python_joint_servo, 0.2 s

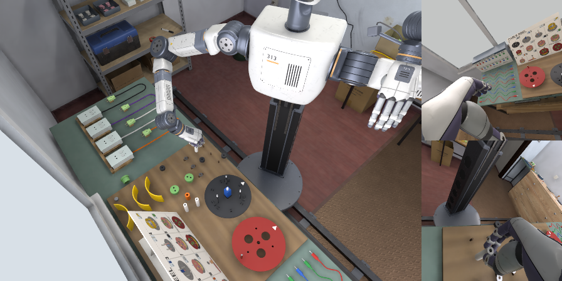R joints 5 71 -40 107 99 -67 -101, 293 -316 89, 0 0 -100, -44 90 0, 7, tips 15 33 124, 24 55 126, 7 55 125, -10 40 63, -21 39 56. L joints 129 88 -58 143 119 -110 60, 250 300 569, 0 0 -100, -100 0 0, 96, tips 15 12 123, 21 -106 124, 4 -106 125, -13 -107 122, -28 -104 102. Torso joints 826. Base. Camera 908 164 1177, -49 -32 -81, -46 89 -7
right.servo_j([0.095, 1.233, -0.693, 1.874, 1.730, -1.177, -1.755])
right.gripper.move(0.007)
right.move_thumb(0.015, 0.033, 0.124)
right.move_index(0.024, 0.055, 0.126)
right.move_middle(0.007, 0.055, 0.125)
right.move_ring(-0.010, 0.040, 0.063)
right.move_little(-0.021, 0.039, 0.056)
left.servo_j([2.249, 1.542, -1.007, 2.500, 2.070, -1.913, 1.047])
left.gripper.move(0.096)
left.move_thumb(0.015, 0.012, 0.123)
left.move_index(0.021, -0.106, 0.124)
left.move_middle(0.004, -0.106, 0.125)
left.move_ring(-0.013, -0.107, 0.122)
left.move_little(-0.028, -0.104, 0.102)
torso.move(0.826)
base.move(0.000, 0.000, 0.000)

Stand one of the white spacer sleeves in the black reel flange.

right.servo_j([0.137, 1.262, -0.662, 1.979, 1.742, -1.191, -1.599])
right.gripper.move(0.000)
right.move_thumb(0.016, 0.045, 0.120)
right.move_index(0.022, 0.048, 0.123)
right.move_middle(0.006, 0.051, 0.123)
right.move_ring(-0.010, 0.040, 0.061)
right.move_little(-0.020, 0.040, 0.054)
left.servo_j([2.248, 1.543, -1.007, 2.499, 2.069, -1.913, 1.045])
